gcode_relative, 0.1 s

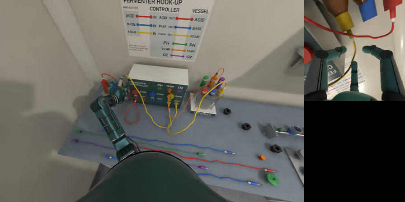R 648 192 197, 100 -1 -4, 4 59 81, 49, tips 0 -32 153, 28 16 153, -28 16 153. Base. Camera 105 -1 695, 61 -1 -79, -1 -100 0

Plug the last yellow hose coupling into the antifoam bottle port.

G91 G1 X-8.7 Y2.2 Z-0.1 A0.0 B0.0 C0.0 S49.0
